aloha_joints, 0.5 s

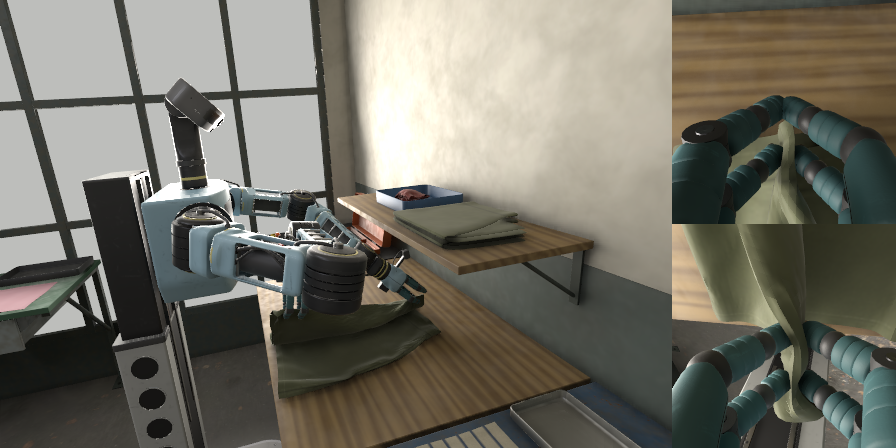R joints 81 47 -94 141 -92 74 3, 244 -63 146, -19 23 -95, -4 -97 -23, 1, tips 18 0 130, 19 17 130, -19 16 130, -19 -2 130. L joints 80 11 -109 78 -152 57 3, 629 -10 91, 76 -7 -65, -9 -100 0, 0, tips 19 4 131, 19 -5 133, -19 -6 132, -19 10 131. Torso joints 661. Base. Camera 161 -908 589, 24 94 -25, 96 -27 -8
[1.393, 0.188, -1.897, 1.367, -2.649, 0.998, 0.045, 0.00, 0.019, 0.004, 0.131, 0.019, -0.005, 0.133, -0.019, -0.006, 0.132, -0.019, 0.010, 0.131, 1.406, 0.827, -1.637, 2.455, -1.611, 1.293, 0.059, 0.01, 0.018, 0.000, 0.130, 0.019, 0.017, 0.130, -0.019, 0.016, 0.130, -0.019, -0.002, 0.130, 0.661, 0.000, 0.000, 0.000]

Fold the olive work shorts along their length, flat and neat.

[1.355, 0.112, -1.900, 1.272, -2.662, 0.983, 0.051, 0.00, 0.019, -0.019, 0.117, 0.019, 0.031, 0.107, -0.019, 0.028, 0.107, -0.019, -0.023, 0.110, 1.293, 1.082, -1.702, 2.477, -1.675, 1.152, -0.186, 0.00, 0.018, 0.020, 0.117, 0.019, -0.013, 0.113, -0.019, -0.015, 0.113, -0.019, 0.028, 0.109, 0.661, 0.000, 0.000, 0.000]
